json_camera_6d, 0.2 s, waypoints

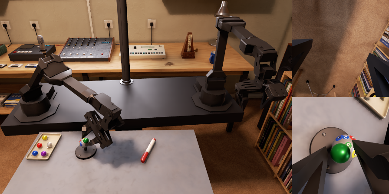R -240 175 830, -63 58 52, -52 -81 27, 31. L 395 39 760, 7 84 54, 99 -10 3, 66. Camera 682, -1 -84 -54
{"right": {"position": [-0.240, 0.175, 0.830], "rotation": [-0.578, 0.109, -0.809, -0.524, -0.809, 0.265], "gripper": 0.031}, "left": {"position": [0.395, 0.039, 0.760], "rotation": [-0.079, -0.534, 0.842, 0.994, -0.101, 0.030], "gripper": 0.066}}

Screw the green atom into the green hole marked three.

{"right": {"position": [-0.240, 0.175, 0.830], "rotation": [-0.296, 0.447, -0.844, -0.722, -0.683, -0.109], "gripper": 0.031}, "left": {"position": [0.395, 0.039, 0.760], "rotation": [-0.079, -0.535, 0.841, 0.994, -0.102, 0.029], "gripper": 0.066}}
